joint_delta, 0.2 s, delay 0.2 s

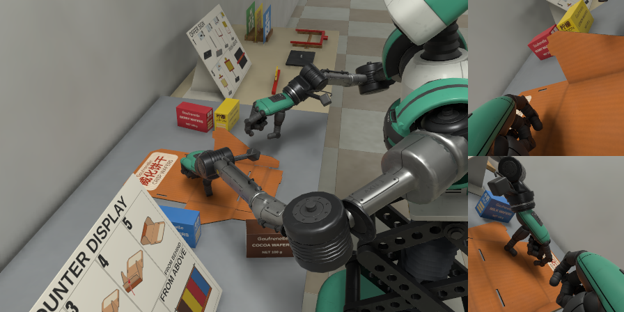R joints 32 53 -35 139 35 -55 27, 451 -64 86, 29 23 -93, 73 57 37, 29, tips 16 17 107, 16 77 108, 6 44 74, -10 40 66, -21 39 60. L joints 81 49 -86 98 79 -29 -6, 576 64 8, 17 -19 -97, -58 77 -25, 31, tips 16 -14 107, 16 -77 108, 6 -44 74, -10 -41 66, -21 -39 60. Torso joints 189. Base. Camera 271 911 683, 21 -81 -55, -97 -24 -1

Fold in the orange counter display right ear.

R404493466484379576512500t500500500i500499500m500500500r500500501l500500500 L486500497490513519477505t501506499i500500500m500500500r500500500l500500500
